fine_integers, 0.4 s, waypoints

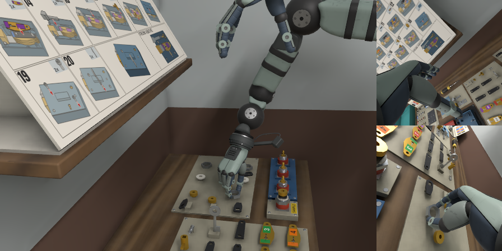R 519 -251 825, 0 0 -100, 60 80 0, 14, tips 13 21 104, 12 58 105, 5 36 57, -9 34 52. L 488 21 1233, 0 0 -100, -100 0 0, 81, tips 13 10 103, 18 -89 104, 3 -89 105, -11 -90 102. Base. Camera 537 585 1320, 10 -93 -34, -99 -9 -6
51945,-25136,82458,-9923,-29796,-41,1374,1256,2090,10410,1228,5799,10489,532,3649,5728,-883,3380,5210,48759,2054,123285,-22209,22219,55,8060,1261,1029,10332,1775,-8900,10427,335,-8949,10526,-1056,-9013,10209,0,0,0

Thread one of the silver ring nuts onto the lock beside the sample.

47497,-25743,87206,-11976,-29022,-68,59,1363,3686,9996,1475,4190,10002,533,3649,5369,-883,3380,4944,48699,2079,123314,-22209,22217,23,8060,1259,1028,10332,1776,-8900,10427,335,-8949,10526,-1057,-9013,10209,57,-66,-4
